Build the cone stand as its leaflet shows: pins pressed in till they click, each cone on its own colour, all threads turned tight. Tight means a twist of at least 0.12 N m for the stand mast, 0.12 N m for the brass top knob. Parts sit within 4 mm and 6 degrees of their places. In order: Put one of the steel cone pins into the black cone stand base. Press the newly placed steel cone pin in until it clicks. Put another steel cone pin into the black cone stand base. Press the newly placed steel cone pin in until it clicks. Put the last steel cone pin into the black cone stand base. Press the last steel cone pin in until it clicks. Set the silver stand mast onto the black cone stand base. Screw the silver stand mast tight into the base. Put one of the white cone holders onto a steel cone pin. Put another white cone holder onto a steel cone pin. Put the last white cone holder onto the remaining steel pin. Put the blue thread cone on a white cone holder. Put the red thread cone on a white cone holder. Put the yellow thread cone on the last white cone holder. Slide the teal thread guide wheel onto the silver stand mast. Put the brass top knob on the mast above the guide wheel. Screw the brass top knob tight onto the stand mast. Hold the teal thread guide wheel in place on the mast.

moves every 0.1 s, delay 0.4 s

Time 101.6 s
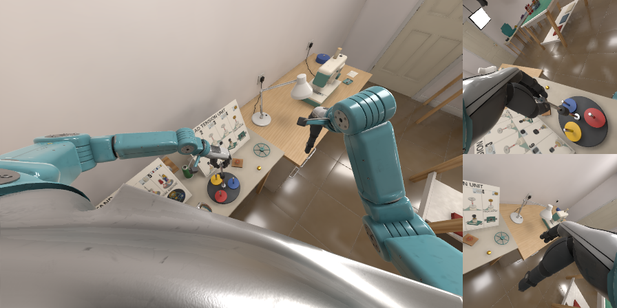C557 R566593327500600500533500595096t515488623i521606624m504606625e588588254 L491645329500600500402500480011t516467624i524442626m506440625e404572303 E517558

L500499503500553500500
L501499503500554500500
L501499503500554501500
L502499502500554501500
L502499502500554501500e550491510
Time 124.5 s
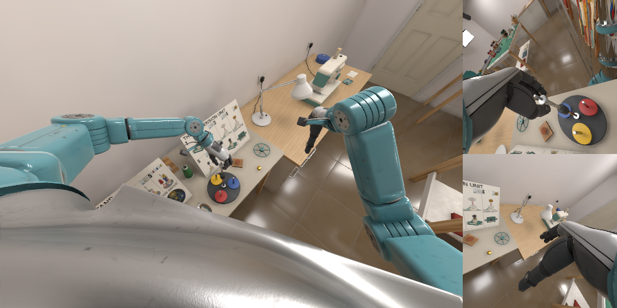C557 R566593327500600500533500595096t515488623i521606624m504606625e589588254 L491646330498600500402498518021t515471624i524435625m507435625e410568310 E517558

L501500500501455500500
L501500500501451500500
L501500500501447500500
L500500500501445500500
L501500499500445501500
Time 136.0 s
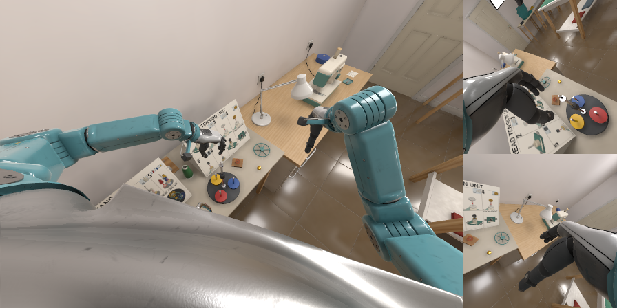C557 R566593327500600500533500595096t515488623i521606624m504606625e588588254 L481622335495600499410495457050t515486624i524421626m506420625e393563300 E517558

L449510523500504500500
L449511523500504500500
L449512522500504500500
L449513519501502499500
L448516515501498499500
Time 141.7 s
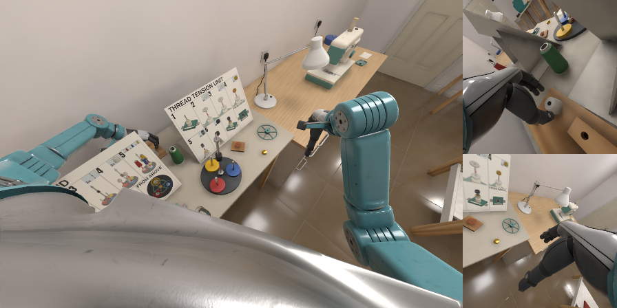C557 R565593324500600500533500595096t515488623i521606624m504606625e579593252 L404649357500600501410500456050t515486624i524421626m506420625e388571285 E517558

Le498489507
Le499490507
Le499491507
hold
L500500500e500496504
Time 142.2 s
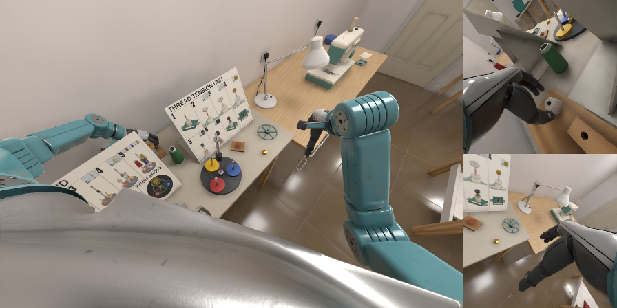C557 R565593324500600500533500595096t515488623i521606624m504606625e579593252 L404649357500600501410501455050t515486624i524421626m506420625e386564289 E517558

L500500500
hold
hold
hold
L501508501t500493500i500505500m500505500
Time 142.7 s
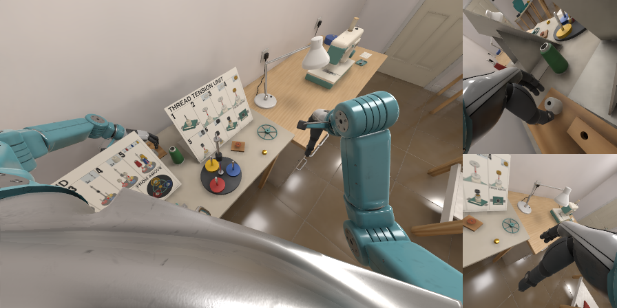C557 R565593324500600500533500595096t515488623i521606624m504606625e579593252 L404649357500600501410501455050t515486624i524421626m506420625e385559292 E517558

L502516502
L502519501i500506500m500505500
L501517500t500495500i500506500m500505500
L500511500t500496500i500506500m500505500
Li500506500m500505500
Lt500496500i500506500m500505500
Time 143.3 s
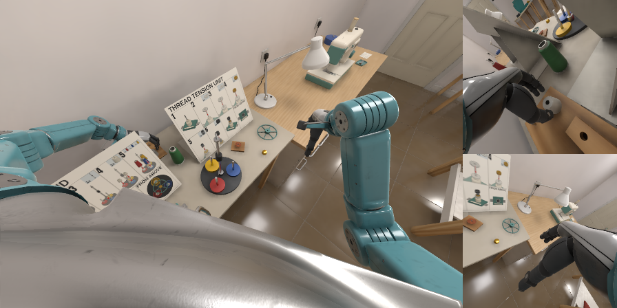C557 R565593324500600500533500595096t515488623i521606624m504606625e579593252 L405652357500600501410501455042t515481624i524424626m506424625e387562293 E517558

Lt500501500i500502500m500505500
Lm500505500
Lt500497499i500504499m500501499
Lt501490499i499505499m500501499
Lt501489498i499505499m500501499
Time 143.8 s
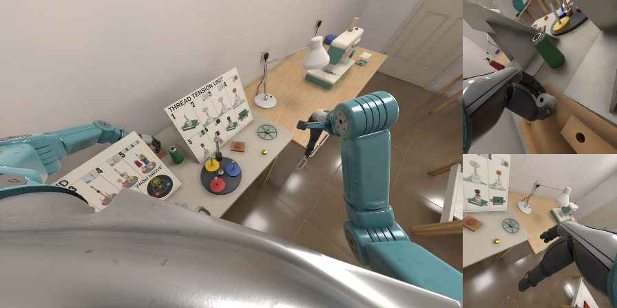C557 R565593324500600500533500595096t515488623i521606624m504606625e579593252 L405657357500600501410501455030t515477625i524432626m506431626e391566294 E517558

Lm500502499
Li499506499m500504499
L500498500
L500487500499500500500
L501475500499501500500t501491498
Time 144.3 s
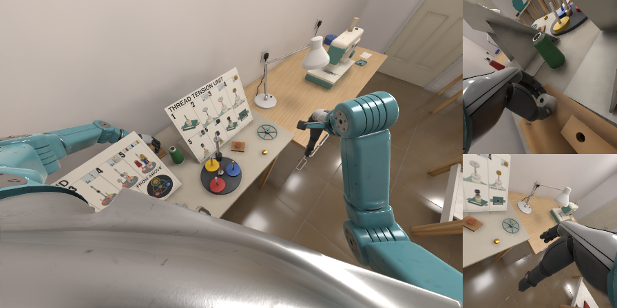C557 R565593324500600500533500595096t515488623i521606624m504606625e579593252 L405657357500600501410501455028t515476625i524433626m506432625e391566294 E517558

L505467501500504500500
L509465502500508500500t501490498
L515469504499514500500
L520474505499518500500i499507498
L524476504500519500500
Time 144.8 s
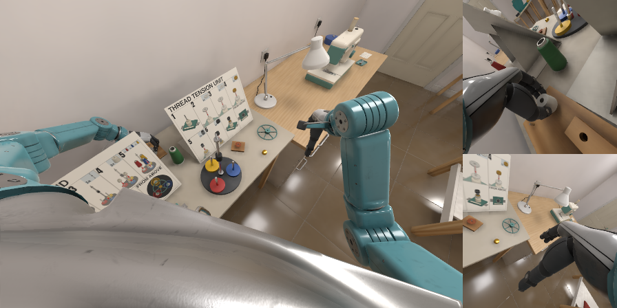C557 R565593324500600500533500595096t515488623i521606624m504606625e579593252 L405650357500600500410500457028t515476624i524433626m506433625e386559292 E517558

L526475501500519500500
L529472497500519499500
L532470494500519499500t501489497e501489507
L536468491500519500500m500504498
L540468488499518500500
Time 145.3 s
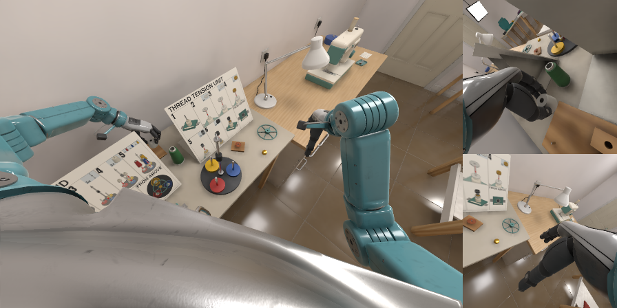C557 R565593324500600500533500595096t515488623i521606624m504606625e579593252 L415634359499600500401499484028t515476624i524433626m506433625e386554296 E517558

L543470485499514500500t501489498
L545473484499509499500
L548479484500502499500
L550485484500495499500
L551492485500488499500
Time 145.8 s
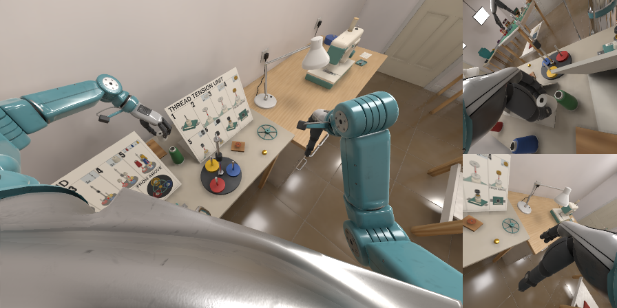C557 R565593324500600500533500595096t515488623i521606624m504606625e579593252 L434618354500600500402500518028t515476624i524434626m506433625e386549299 E517558

L551497486500484499500e504501505
L550500486499482499500
L547503486499481499500
L540517488500484499500
L530530491500488499500
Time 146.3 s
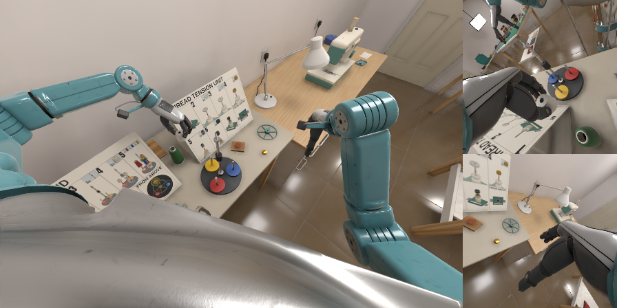C557 R565593324500600500533500595096t515488623i521606624m504606625e579593252 L457610345499600500401499514028t514476624i524434626m506433625e387549300 E517558

L516537495500493500500
L505538498500497500500
L500533499
L499526499
L499515500t502488498m500504499
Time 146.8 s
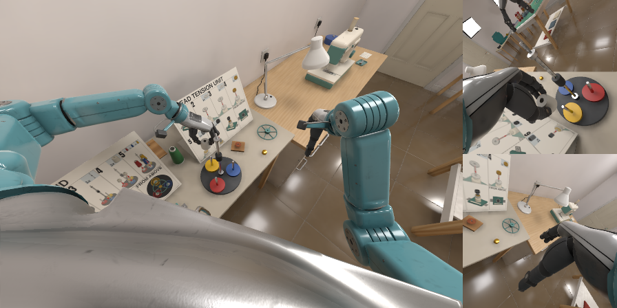C557 R565593324500600500533500595096t515488623i521606624m504606625e579593252 L480618338500600500401500484028t514476624i524434626m506433625e394557304 E517558

L500506500
hold
hold
hold
L500501500
